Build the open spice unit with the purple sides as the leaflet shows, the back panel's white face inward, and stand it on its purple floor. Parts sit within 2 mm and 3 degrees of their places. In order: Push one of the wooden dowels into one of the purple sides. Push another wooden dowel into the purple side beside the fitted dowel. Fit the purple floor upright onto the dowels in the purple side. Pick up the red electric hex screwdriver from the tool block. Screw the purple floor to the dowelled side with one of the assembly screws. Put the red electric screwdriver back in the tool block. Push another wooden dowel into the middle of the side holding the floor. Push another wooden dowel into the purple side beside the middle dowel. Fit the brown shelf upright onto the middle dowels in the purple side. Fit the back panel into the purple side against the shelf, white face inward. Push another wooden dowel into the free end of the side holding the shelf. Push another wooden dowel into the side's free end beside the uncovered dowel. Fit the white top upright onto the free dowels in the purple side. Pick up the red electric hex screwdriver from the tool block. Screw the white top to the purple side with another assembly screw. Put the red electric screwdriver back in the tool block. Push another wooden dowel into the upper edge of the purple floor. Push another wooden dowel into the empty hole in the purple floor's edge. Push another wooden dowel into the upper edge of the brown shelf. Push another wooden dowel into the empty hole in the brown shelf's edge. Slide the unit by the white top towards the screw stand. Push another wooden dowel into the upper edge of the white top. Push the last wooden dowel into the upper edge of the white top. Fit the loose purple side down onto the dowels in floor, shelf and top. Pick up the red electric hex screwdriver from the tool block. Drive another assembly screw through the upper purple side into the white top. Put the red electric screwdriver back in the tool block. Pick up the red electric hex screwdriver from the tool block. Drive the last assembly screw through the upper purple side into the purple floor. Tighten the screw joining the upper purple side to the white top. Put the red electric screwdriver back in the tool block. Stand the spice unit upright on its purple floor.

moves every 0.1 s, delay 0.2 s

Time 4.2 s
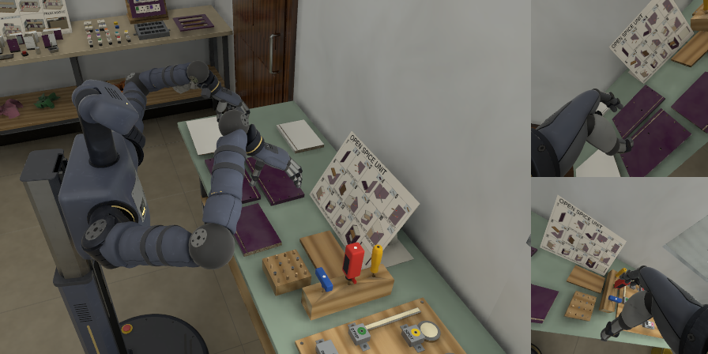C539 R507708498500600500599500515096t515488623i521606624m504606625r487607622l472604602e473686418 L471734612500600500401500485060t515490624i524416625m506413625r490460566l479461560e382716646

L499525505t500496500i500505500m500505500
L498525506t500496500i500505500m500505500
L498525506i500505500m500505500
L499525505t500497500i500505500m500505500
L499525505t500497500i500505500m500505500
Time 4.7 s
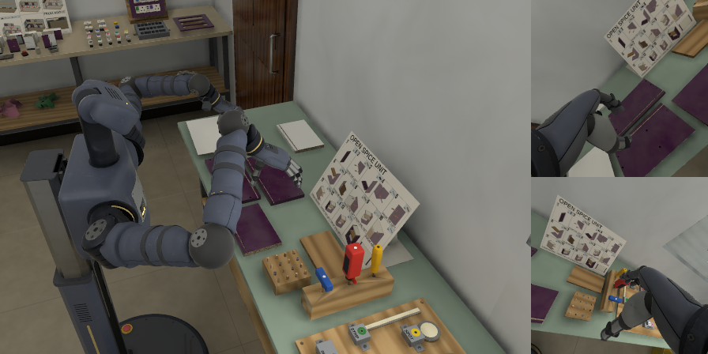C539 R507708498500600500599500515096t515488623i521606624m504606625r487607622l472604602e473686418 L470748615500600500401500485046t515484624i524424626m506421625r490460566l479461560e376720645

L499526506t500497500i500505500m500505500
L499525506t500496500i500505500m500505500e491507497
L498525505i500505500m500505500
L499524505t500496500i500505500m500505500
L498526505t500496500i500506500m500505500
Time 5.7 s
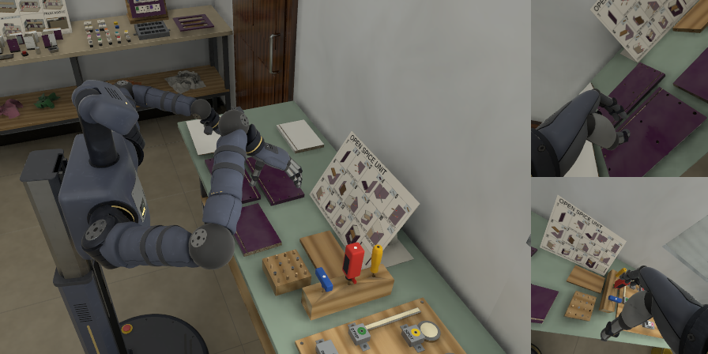C539 R507708498500600500599500515096t515488623i521606624m504606625r487607622l472604602e473686419 L469776621500600500401500485021t515474624i524440626m506436625r490460566l479461560e368723644

L499523505t500496500i500506500m500505500
L499520503t500495500i500505500m500505500
L500517501t500495500m500505500
L500515501t499495500m500505500
L500512501t499495500m500505500
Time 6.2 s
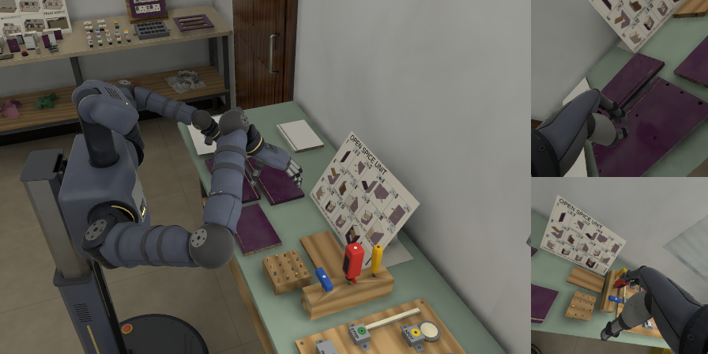C539 R507708498500600500599500515096t515488623i521606624m504606625r487607622l472604602e473686419 L468788623500600500401500485006t516467624i524448626m506444626r490460566l479461560e368723644

Lt500495500
Lt500495500
Lt500495500
Lt500497499i499502499m500502499l500500499
Lt502485494i498508497m499507496r500499498l500500498
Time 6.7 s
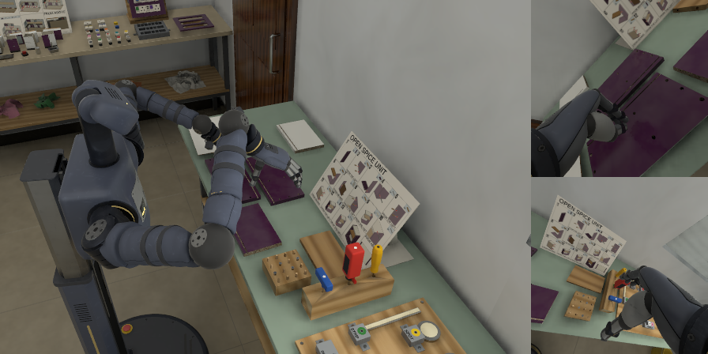C539 R507708498500600500599500515096t515488623i521606624m504606625r487607622l472604602e473686419 L468792623500600500401500485000t515461625i524449626m506449626r490460566l479461560e370723644

L500500500t503478490i497511495m499511494r500500497l500500497
Lr500500497l501500497
L500504500t501489496i498505497m499505497r500500497
L499514500t500499500i499500500m498500500r500500497l501499497
L499522500t500500499r500500497
L499522500i500501500m499500500r500500497l500500498
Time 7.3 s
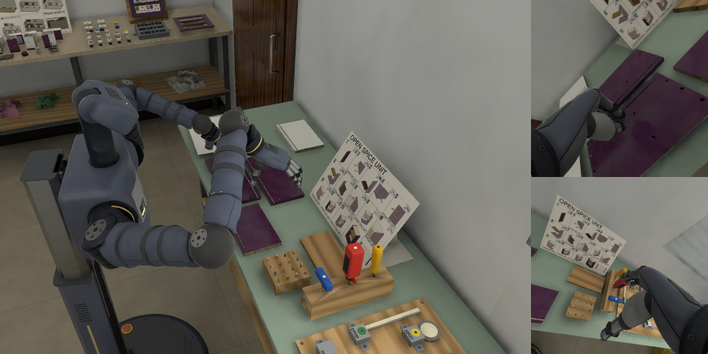C539 R507708498500600500599500515096t515488623i521606624m504606625r487607622l472604602e473686419 L468793623500600500401500485000t516457623i524451625m508451625r490460563l479461557e370723644

L498517501r500499499l500499499
L497513500500501501500r500498499
L494509499r500499500
L488509496500500502500l500500501
L483509493t501497500r499500501
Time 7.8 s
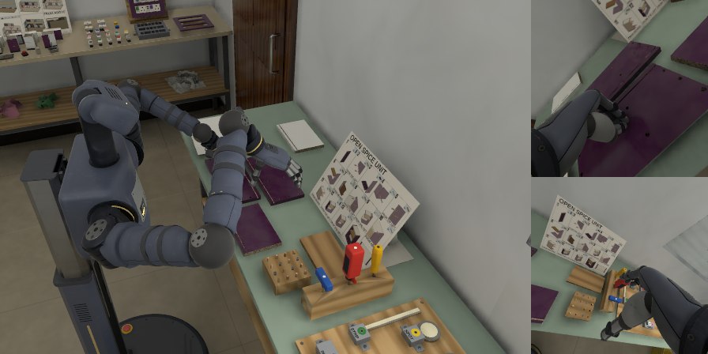C539 R507708498500600500599500515096t515488623i521606624m504606625r487607622l472604602e473686419 L468802623500600500401500485000t515459623i524451625m505451625r490459560l479459554e373722645

L480510492m501501499l500501501
L479510493
L479511492t500493498i499504498m500503498
L481511493t503474488i496514493m499512493
L487511497t506459474i493522488m498520487r500499499l501500499
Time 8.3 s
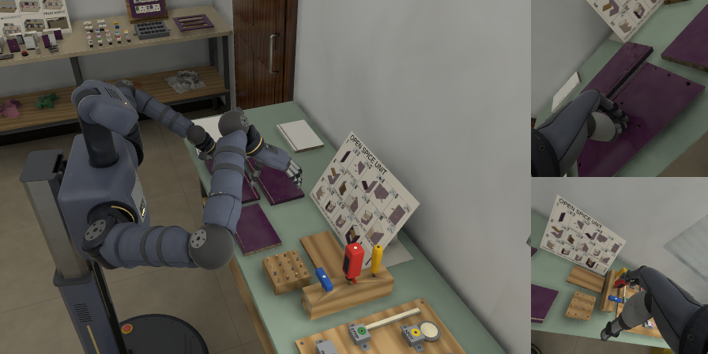C539 R506708498500600500599500515096t515488623i521606624m504606625r487607622l472604602e473686418 L462802620501600500401501486000t516458624i524449626m506450625r490459560l478460555e368722643

Lt508456468i492523486m498522484r500499498l501499498
L495510501500500503500t507464472i492519489m499518487r500499497
Lt507472477i493518489m499511492l500499498
Lt507473479m499510494r500499498l500500498
Lt506477483i495515491m499507495r500499497l500500498
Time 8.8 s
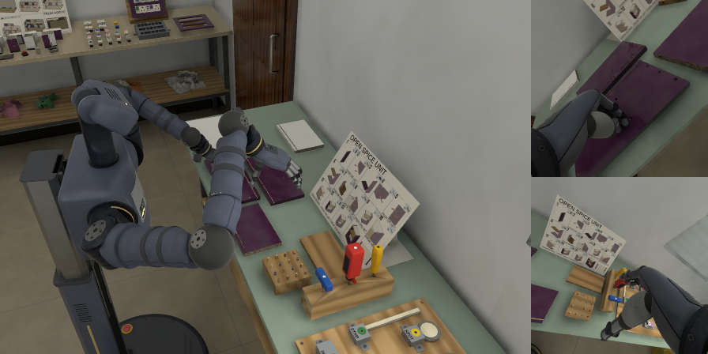C539 R507708498500600500599500515096t515488623i521606624m504606625r487607622l472604602e473686418 L458802618500600500401500486000t515442617i522456622m505462618r490458559l479459553e365722643

R500500502 L494508501t504483489i497511493m499504497l500499498
L489508499t502490494i498507495m499500498r500499498l500499498
L484507497t501497500i500503497m499496501r500499498l500499498
L482506495t499505504i502499501m499493503r500499498l500499498e485503495
L482506494t497514507i502495503m499490504r500499498
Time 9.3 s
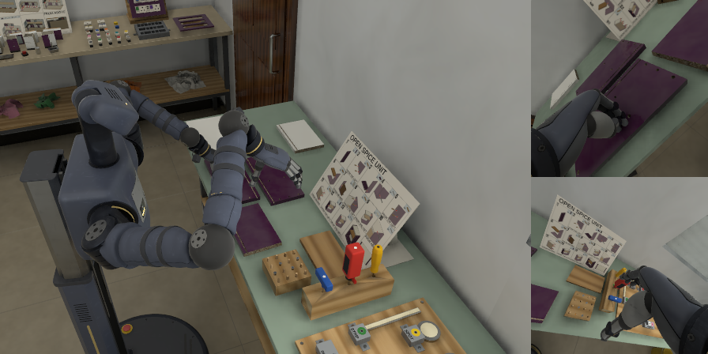C539 R507708498500600500599500515096t515488623i521606624m504606625r487607622l472604602e473686419 L456803617499600500401499486000t517443618i524457620m505460618r490457555l478458550e364722642

L483506493t499516507i502495503m499490504r500500501l500500501
L485506494t499515506r500501503l501501503
L489507497t498514505r500502505l501502504
L494507499i502497502l501502504
Lr500501503
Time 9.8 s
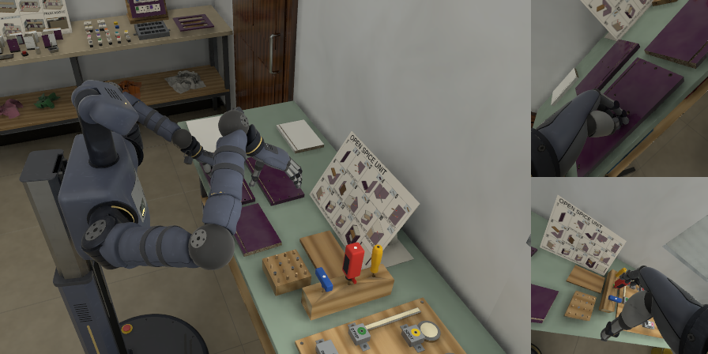C539 R507708498500600500599500515096t515488623i521606624m504606625r487607622l472604602e473686419 L449802614499600500401499486000t515445621i525453622m504455619r490457556l478458551e357723640

Lt497514504i502497502
Li503497502r500500501l501500501
Lr500500501
L496504499
L497493499500500501500t496513504i503496502
L499482500
